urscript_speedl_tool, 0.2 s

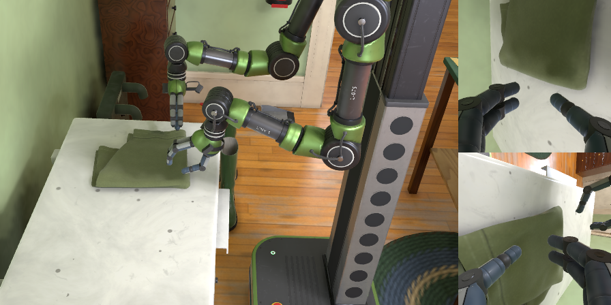R -127 989 1419, 5 69 -73, 4 -73 -68, 35, tips 0 -26 145, 12 25 146, -12 25 146. L -106 982 1206, -71 71 -1, 71 71 2, 40, tips 0 29 145, 12 -28 147, -12 -28 147. Base. Camera 1929, 2 61 79, 100 -4 0

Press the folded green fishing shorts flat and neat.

speedl(in_tool([0.024, 0.055, 0.090, -0.13, -0.02, -0.05]), a=5) # right
rq_move(184) # right
set_thumb([0.000, 0.000, 0.000]) # right
set_index([0.000, 0.000, 0.000]) # right
set_middle([0.000, 0.000, 0.000]) # right
speedl(in_tool([-0.006, -0.104, 0.104, 0.10, 0.00, 0.00]), a=5) # left
rq_move(174) # left
set_thumb([0.000, 0.000, 0.000]) # left
set_index([0.000, 0.000, 0.000]) # left
set_middle([0.000, 0.000, 0.000]) # left
set_base([0.000, 0.000, 0.00])
